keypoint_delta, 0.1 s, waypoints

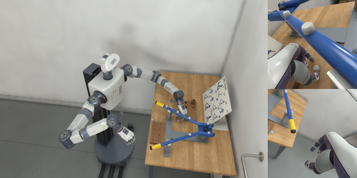R -71 1342 866, 0 100 0, 92 0 -39, 17, tips 15 24 125, 15 69 125, 6 43 74, -10 40 66, -21 39 59. L 361 1592 1245, -21 97 -15, -58 0 81, 18, tips 15 -24 125, 15 -70 126, 6 -44 75, -10 -40 66, -22 -39 60. Base. Camera 2425, -2 70 72, 100 3 0

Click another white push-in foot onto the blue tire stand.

R500499499497501503505501499t500500500i500499500m500500500r500499499l500500500 L498514500499500502504500495t500500500i500500500m500500499r500500499l501501499 B500500500
